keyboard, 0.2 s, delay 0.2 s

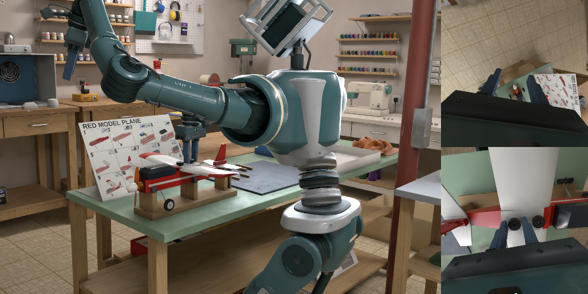R -97 355 1571, -1 100 1, -59 0 -81, 30. L -396 52 1231, -32 94 14, -17 -20 96, 55. Base. Camera 517, 0 19 98, 100 -2 0

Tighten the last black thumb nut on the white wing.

R> q1 x9
